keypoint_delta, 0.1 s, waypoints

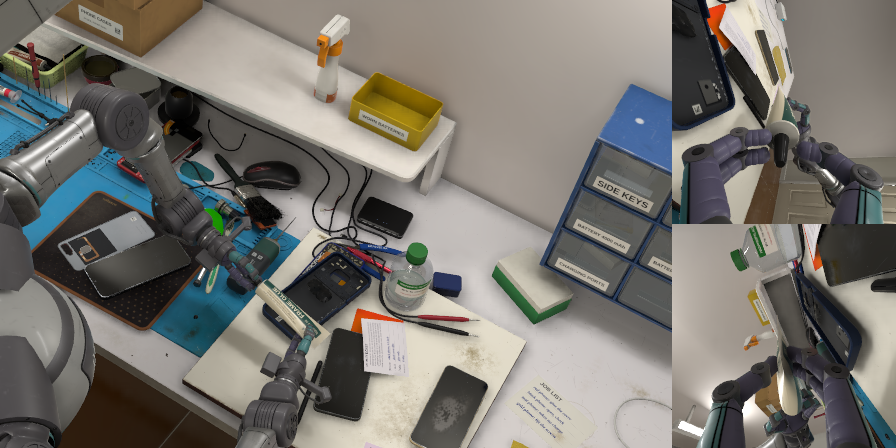R 118 1202 864, 28 5 96, -27 96 3, 4, tips 0 -8 95, 8 6 96, -8 9 96. L 40 1179 934, 78 20 -60, -4 -93 -37, 17, tips 0 14 84, 8 -14 85, -8 -14 84. Camera 1295, 10 74 67, 99 -13 0

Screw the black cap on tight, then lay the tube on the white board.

R499499500500505500502496500t500526480i500477484m500476485 L500501500517494520484502480t500500500i500500500m500500501
